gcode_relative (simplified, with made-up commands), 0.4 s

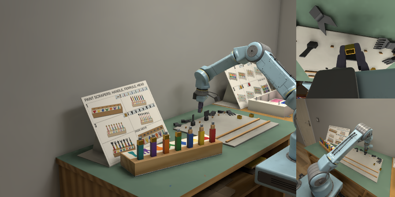R 691 -107 915, 9 2 -100, 37 -93 1, 20. Base. Camera -519 1579 1526, 66 -70 -26, -73 -69 0

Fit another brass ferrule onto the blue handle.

G91 G1 X-45.4 Y74.9 Z55.5 A0.4 B0.6 C-6.9 S0.1
